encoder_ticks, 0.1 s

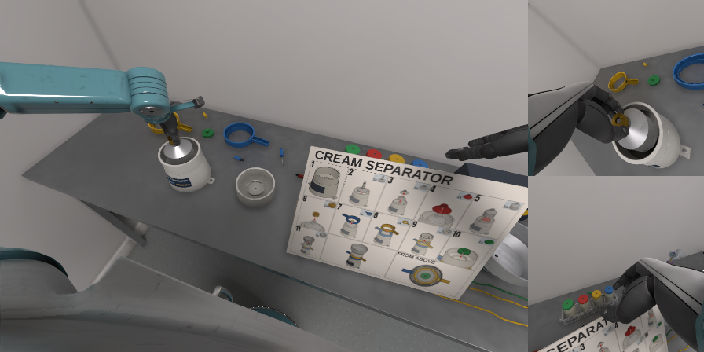R joints 54 46 -33 139 34 -108 110, 476 -213 334, 43 43 -79, 71 -71 0, 26, tips 15 19 124, 15 75 126, 7 44 74. L joints 105 70 -116 117 49 -83 108, 462 416 176, 0 -1 -100, -59 -81 1, 22, tips 15 -28 125, 24 -64 125, 6 -66 125. Torso joints 342. Base. Head 20 53. Camera 126 25 590, 57 20 -80, 34 -94 0
2666,2572,1677,3633,2440,816,3298,26,15,19,124,15,75,126,7,44,74,3248,2846,734,3375,2607,1105,3275,22,15,-28,125,24,-64,125,6,-66,125,342,0,0,2048,2271,2652

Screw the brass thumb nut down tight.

2667,2571,1676,3634,2440,816,3298,25,16,19,124,16,75,125,7,43,73,3247,2863,732,3383,2593,1135,3233,7,17,-52,117,22,-54,122,5,-54,121,342,0,0,2048,2271,2652
